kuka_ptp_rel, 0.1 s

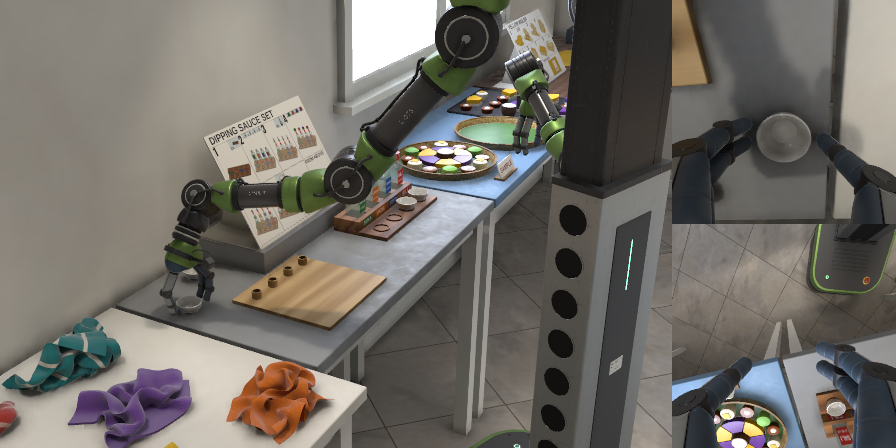R joints 21 -5 129 -34 -99 -134, 386 -402 196, 0 -1 -100, -17 98 -1, 70, tips 0 -44 146, 12 43 146, -12 43 147. L joints 36 31 52 -37 -68 -107, 527 614 27, 1 -3 -100, -17 99 -3, 70, tips 0 44 145, 12 -43 146, -12 -42 146. Torso joints 693. Base. Camera -1006 1485 968, 70 -59 -40, -65 -76 -1

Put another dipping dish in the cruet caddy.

R: GRIP(69.7)
L: GRIP(59.5)
